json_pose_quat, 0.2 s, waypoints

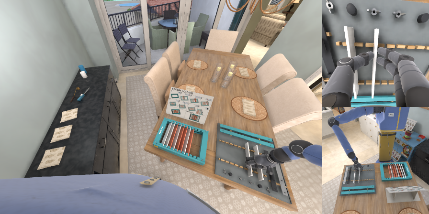R 559 -545 58, 0 5 -100, 1 100 5, 8, tips 0 -15 177, 15 15 178, -15 14 178. Base. Camera 129 17 975, 61 24 -76, 35 -94 -1
{"arm": {"position": [0.559, -0.545, 0.058], "rotation": [0.002, -0.006, -1.000, -0.027], "gripper": 0.008, "thumb": [0.000, -0.015, 0.177], "index": [0.015, 0.015, 0.178], "middle": [-0.015, 0.014, 0.178]}, "base": [0.000, 0.000, 0.000]}

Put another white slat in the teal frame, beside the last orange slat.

{"arm": {"position": [0.559, -0.545, 0.056], "rotation": [-0.002, -0.007, -1.000, -0.031], "gripper": 0.000, "thumb": [0.000, 0.009, 0.166], "index": [0.015, -0.002, 0.171], "middle": [-0.015, -0.005, 0.170]}}
